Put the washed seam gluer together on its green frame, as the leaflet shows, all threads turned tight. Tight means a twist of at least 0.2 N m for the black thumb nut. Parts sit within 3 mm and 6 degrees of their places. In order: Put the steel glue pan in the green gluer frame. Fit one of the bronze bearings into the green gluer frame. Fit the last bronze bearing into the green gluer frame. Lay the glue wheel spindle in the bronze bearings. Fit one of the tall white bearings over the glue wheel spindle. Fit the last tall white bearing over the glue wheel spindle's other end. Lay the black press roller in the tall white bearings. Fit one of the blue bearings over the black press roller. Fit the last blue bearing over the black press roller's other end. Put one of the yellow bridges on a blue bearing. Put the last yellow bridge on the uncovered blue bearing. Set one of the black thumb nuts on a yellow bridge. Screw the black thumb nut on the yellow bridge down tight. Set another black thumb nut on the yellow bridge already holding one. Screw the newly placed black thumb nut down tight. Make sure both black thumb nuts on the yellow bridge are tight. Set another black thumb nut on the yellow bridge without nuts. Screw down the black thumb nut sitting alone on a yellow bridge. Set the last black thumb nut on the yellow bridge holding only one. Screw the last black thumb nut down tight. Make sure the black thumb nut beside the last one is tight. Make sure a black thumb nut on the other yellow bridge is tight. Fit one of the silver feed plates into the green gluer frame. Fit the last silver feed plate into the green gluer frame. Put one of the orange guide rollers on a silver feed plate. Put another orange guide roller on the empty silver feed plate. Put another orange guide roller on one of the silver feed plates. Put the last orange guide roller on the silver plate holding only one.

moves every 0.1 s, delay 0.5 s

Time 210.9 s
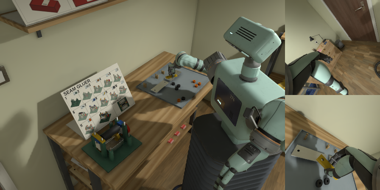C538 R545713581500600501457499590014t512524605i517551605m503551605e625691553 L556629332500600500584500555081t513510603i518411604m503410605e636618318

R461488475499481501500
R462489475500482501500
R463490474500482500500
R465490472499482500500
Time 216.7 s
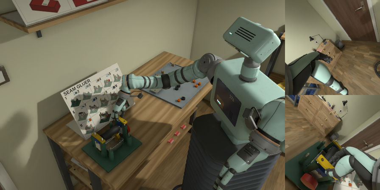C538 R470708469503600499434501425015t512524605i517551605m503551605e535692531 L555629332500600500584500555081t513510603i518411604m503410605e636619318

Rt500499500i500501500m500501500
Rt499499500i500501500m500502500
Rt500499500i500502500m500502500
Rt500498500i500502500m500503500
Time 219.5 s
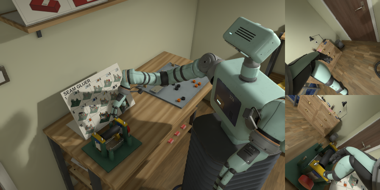C538 R470700469502600500434501425036t512515605i518564606m503563606e532687533 L555629332500600500584500555081t513510603i518411604m503410605e636619318

hold
R501491501
R502483503t500507501i500495501m500498500e495494501
R509479511500501500500t500512501i500489501m500492499e500492509
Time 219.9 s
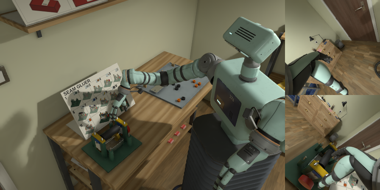C538 R470700469502600500434501425080t512492604i520586605m505585606e532687533 L555629332500600500584500555081t513510603i518411604m503410605e636619318

R517480521500502500500t500515501i500486501m500489500
R525487532499503500500t500512500i500488500m500488500
R531495540499505500500t500512500i500489500m500488500
R534499543500505499500t500506500i500489500m500488500e536500538
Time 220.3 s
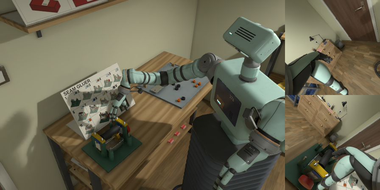C538 R470697470502600500434501425080t512490603i520589604m506589606e531685533 L555629332500600500584500555081t513510603i518411604m503410605e636619318

R534502544500505499500t500507500i500495500m500490500e540501535
R533505543500505499500i500496500m500495500e545502532
R533507542501505499500t500501500m500499500e549503527
R534509542501505500500t501506499i500495499m500497499e552505521
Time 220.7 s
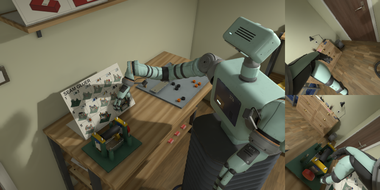C538 R477691478501600500431501427059t513505605i520575606m506578605e535683542 L555629332500600500584500555081t513510603i518411604m503410605e636618318

R534512542501505500500t500501500i500499500m500499500e555509515
R533514542500505499500t500507499i500497499m500496499e556511508
R533515542500505499500t500498500i500502500m500500501e556511502
R533517541501506500500t500498500e556512496
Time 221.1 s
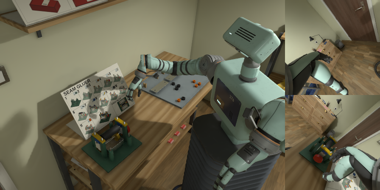C538 R491692497501600499426500433040t513513605i520566606m506566605e553684558 L555629332500600500584500555081t513510603i518411604m503410605e636619318

R532518540501506500500m500501500e554511492
R532519541501505499500e550510487
R532519541501505499500e547509484
R531519541501505500500e543507482
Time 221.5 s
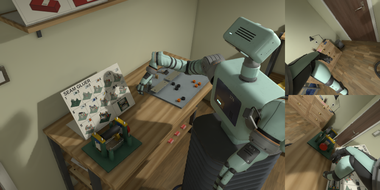C538 R507698518501600499420500440032t513518604i520562605m506563605e584689564 L555629332500600500584500555081t513510603i518411604m503410605e636618318

R531520540500505500500e538506480
R532520540500506499500e533504480
R532520541501506499500e528503481
R532520540501505500500e523503482
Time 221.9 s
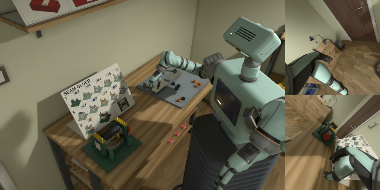C538 R520705533500600499416500445036t513515604i520564605m506564605e601693560 L556629332500600500584500555081t513510603i518411604m503410605e636619318

R531520540501505500500e519502485
R531520540501506499500e515501488
R531520540501506499500e511501490
R530519538500505500500e507500493
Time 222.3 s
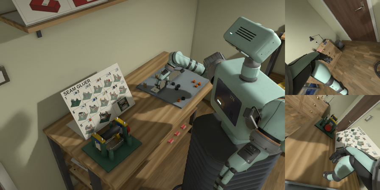C538 R535715553500600499412500453036t513515604i520564605m506564605e621697550 L556629332500600500584500555081t513510603i518411604m503410605e636618318

R528518535500504500500e504500496
R523517529501504499500e501502497
R517515521501503499500
R509514512
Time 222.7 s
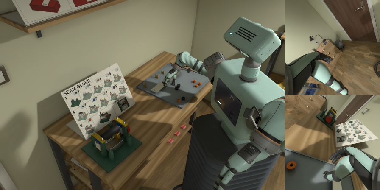C538 R549724571500600499408500460036t513515604i520564605m506564605e628697544 L556629332500600500584500555081t513510603i518411604m503410605e636619318

R503512504
R501507501
hold
R500499500500501500500
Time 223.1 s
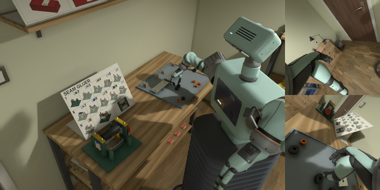C538 R559732585500600499406499466036t513515604i520564605m506564605e629698543 L556629332500600500584500555081t513510603i518411604m503410605e636619318

hold
hold
hold
hold
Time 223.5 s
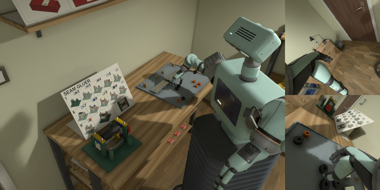C538 R561736587500600499406500466036t513515604i520564605m506564605e628699542 L556629332500600500584500555081t513510603i518411604m503410605e636619318

R499500499
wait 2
R499498500
hold
R500499500
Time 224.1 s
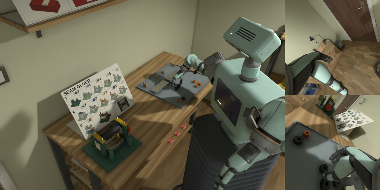C538 R561736587500600499406500467036t513515604i520564605m506564605e628699542 L556629332500600500584500555081t513510603i518411604m503410605e636619318

R501503500
R501507499501500500500
R501509499
R501509500
R500508500
R500506500
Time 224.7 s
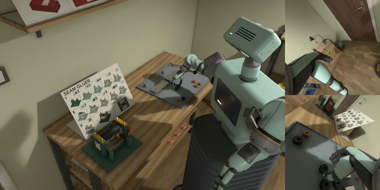C538 R561737587500600499406500467036t513515604i520564605m506564605e628699542 L556629332500600500584500555081t513510603i518411604m503410605e636619318

hold
hold
Rt500503500i500498500m500498500
Rt500505500i500496500m500496500
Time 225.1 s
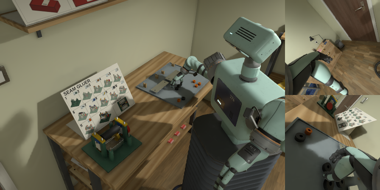C538 R562741586500600500406500467036t513515604i520564605m506564605e627701540 L556629332500600500584500555081t513510603i518411604m503410605e636619318

Ri500496500m500496500
Rt500504500i500496500m500496500
Rt500503500i500496500m500496500
Rt500503500i500496500m500496500
Rt500503500i500496500m500496500
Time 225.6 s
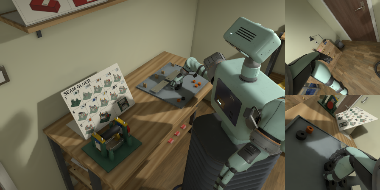C538 R562742586500600500406500467032t513517604i520562605m506562605e626702540 L556629332500600500584500555081t513510603i518411604m503410605e636619318

Rt500504500i500496500m500496500
Rt500499500i500501500m500500501
Rt500506498i499498499m500498499
Rt501512497i499495499m500495498
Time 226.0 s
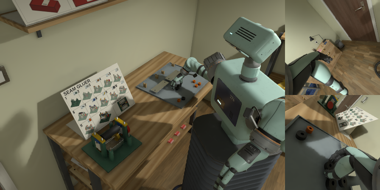C538 R562742586500600500406500467023t513521604i520557605m505557605e626702540 L556629332500600500584500555081t513510603i518411604m503410605e636619318

Rt501516495i499492498m499493497
Rt501515496
Rt501515496i499492498m500493497
hold
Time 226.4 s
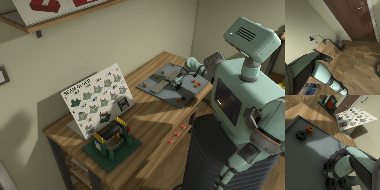C538 R562742586500600500406500467022t513522604i520556605m506556606e626702540 L556629332500600500584500555081t513510603i518411604m503410605e636619318

hold
R499491500
R499482499e504494504
R497473496500499500500e506491507
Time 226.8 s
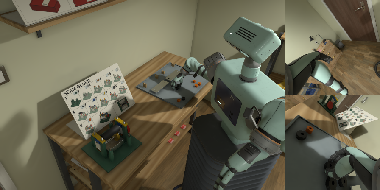C538 R562742586500600500406500467019t513524604i520556605m505555605e626702540 L556629332500600500584500555081t513510603i518411604m503410605e636619318

R492467491500498500500e507488510
R481471478500495500500e503492508
R471478467499493500500e496497507
R466483462499492500500e491500508
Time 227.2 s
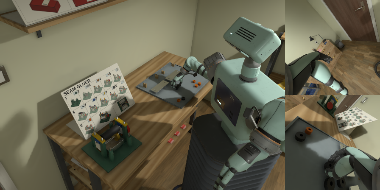C538 R561739586500600500406500467019t513524604i520556605m506555605e627700541 L556629332500600500584500555081t513510603i518411604m503410605e636619318

R465485461499491500500e487502509
R464485460500491500500
R465486460500492500500
R465486460499492501500e475502513
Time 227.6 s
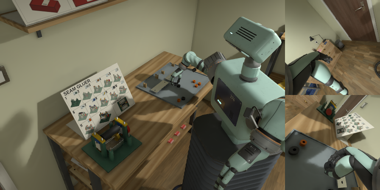C538 R554727577500600500408500461019t513524604i520556605m506555605e628697544 L556629332500600500584500555081t513510603i518411604m503410605e636619318

R465485461499491501500e470503513
R465485461499491500500e466501514
R465485461499492500500e462499514
R465485460499492501500e458499513
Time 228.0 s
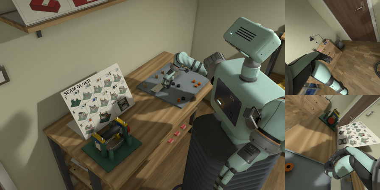C538 R538721560501600501414501449019t513524604i520556605m506555605e621697549 L556629332500600500584500555081t513510603i518411604m503410605e636619318

R465485460499491501500e455498511
R465485461499491501500e451496508
R465485461500492501500e449495504
R465485460500492501500e447494500
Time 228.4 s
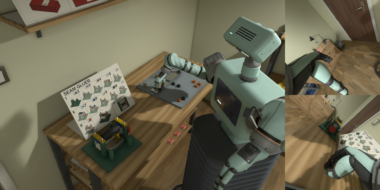C538 R523715542501600500421501439019t513524604i520556605m506555605e606697556 L556629332500600500584500555081t513510603i518411604m503410605e636618318

R465484460499491500500e446493495
R465485460499491500500e446493489
R465486460499492501500e448494484
R465487460499492501500e449495479
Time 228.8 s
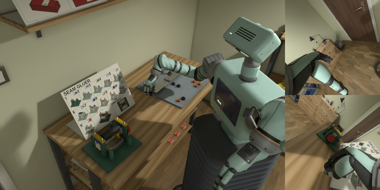C538 R508709524501600501430501429019t513524604i520556605m506555605e585695560 L555629332500600500584500555081t513510603i518411604m503410605e636619318

R465488460499491501500e451494474
R465489459499491501500e454494470
R465490459500492501500e456493466
R465492459500492501500e459493462
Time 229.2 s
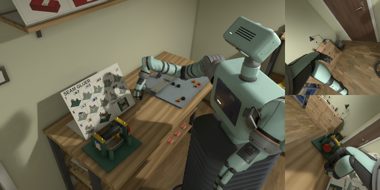C538 R494704509501600501439501421019t513524604i520556605m506555605e567692558 L555629332500600500584500555081t513510603i518411604m503410605e636618318

R465493459499491501500e463491458
R465494459499491501500e466489456
R465496459500492502500e468486454
R464497459500492502500e471482451
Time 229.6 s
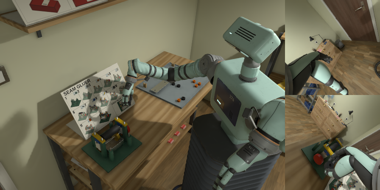C538 R479700491501600500449501414019t513524604i520556605m506555605e545689547 L555629332500600500584500555081t513510603i518411604m503410605e636618318

R465498459499491501500
R467500461499492501500
R470502464500493501500
R476504470500494502500
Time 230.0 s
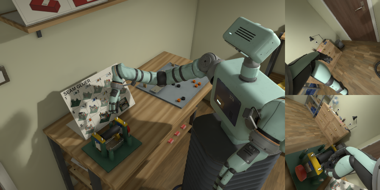C538 R461698470501600500462501407019t513524604i520556605m506555605e525683524 L555629332500600500584500555081t513510603i518411604m503410605e636619318

R482508477500495502500
R489510487
R496510495
R500506499
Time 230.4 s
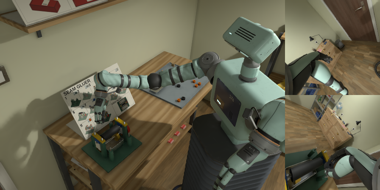C538 R446698453502600500474500403019t513524604i520556605m506555605e514670502 L555629332500600500584500555081t513510603i518411604m503410605e636619318

hold
hold
hold
hold
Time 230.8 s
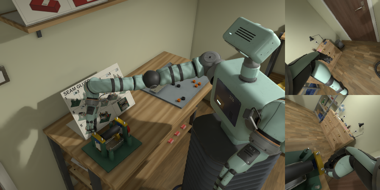C538 R440702446501600500478500402019t513524604i520556605m506555605e512660491 L555629332500600500584500555081t513510603i518411604m503410605e636619318

hold
R502498501500499500500
hold
hold
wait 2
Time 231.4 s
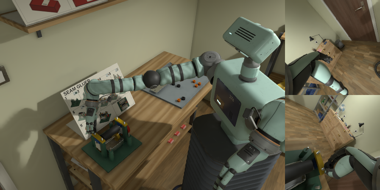C538 R440703446500600500478500402019t513524604i520556605m506555605e512659490 L555629332500600500584500555081t513510603i518411604m503410605e636619318

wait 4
R502499502
R502501503
R503502504
R503503503
R502503503
R502503502
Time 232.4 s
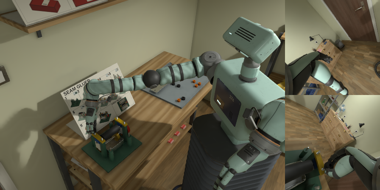C538 R440703446500600500479500402019t513524604i520556605m506555605e512658489 L555629332500600500584500555081t513510603i518411604m503410605e636619318

R502503501
R502503501
R502503501
R502503501
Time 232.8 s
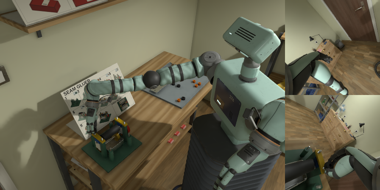C538 R440705447500600500479500402019t513524604i520556605m506555605e512659490 L555629332500600500584500555081t513510603i518411604m503410605e636619318

R502503501
hold
hold
hold
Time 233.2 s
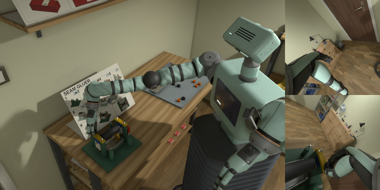C538 R440707447500600500479500402019t513524604i520556605m506555605e512659489 L555629332500600500584500555081t513510603i518411604m503410605e636619318

R501500502500512499500t501517494i499490497m499492497
R501500502500523499500t502524491i498487496m499489496
R502500502500526500500
R502500502500528500500t502525491i498486496m499488496e509524523
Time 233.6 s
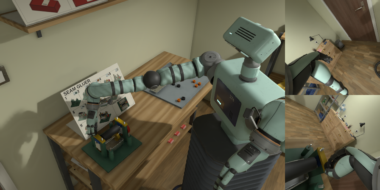C538 R440708447500600500479500402019t513524604i520555605m506555604e512659488 L556629332500600500584500555081t513510603i518411604m503410605e636619318

R502501502500538500500
R502501502500547500500i498486495m500488495
R502501502499550500500t504525490
R502501501499551500500
